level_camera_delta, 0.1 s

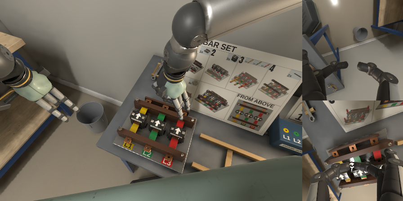R 57 459 312, -5 99 10, 78 10 -62, 7, tips 0 -15 129, 23 82 144, 0 10 131, -23 82 144. L -340 417 303, -9 94 32, -74 -28 62, 19, tips 0 20 129, 23 -103 129, 0 -18 130, -23 -103 129. Base. Head -9 56. Camera 591, 0 83 56, 100 0 0

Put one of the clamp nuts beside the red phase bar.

R534508477497451494493t500504498i500500500m500494497r500500500 L500500500500500500501t500500500i500500500m500500500r500500500 B500500500 E501500
